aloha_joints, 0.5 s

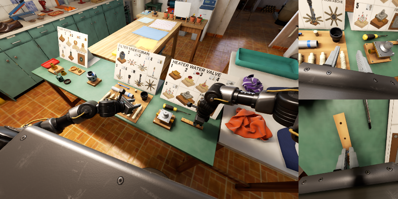R joints 81 16 -115 81 -62 -4 -104, 531 -154 30, 0 0 -100, 99 -17 0, 8. L joints 7 48 -29 126 -25 -44 -120, 494 237 130, 74 -36 -57, -44 -90 0, 46. Torso joints 814. Base. Camera 121 24 703, 58 20 -79, 32 -95 0
[0.116, 0.835, -0.509, 2.200, -0.442, -0.761, -2.092, 0.42, 1.415, 0.271, -2.008, 1.420, -1.079, -0.078, -1.811, 0.07, 0.814, 0.000, 0.000, 0.000]

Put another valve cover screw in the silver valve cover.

[0.115, 0.837, -0.508, 2.198, -0.441, -0.757, -2.092, 0.42, 1.483, 0.245, -1.965, 1.477, -1.154, -0.045, -1.735, 0.00, 0.814, 0.000, 0.000, 0.000]
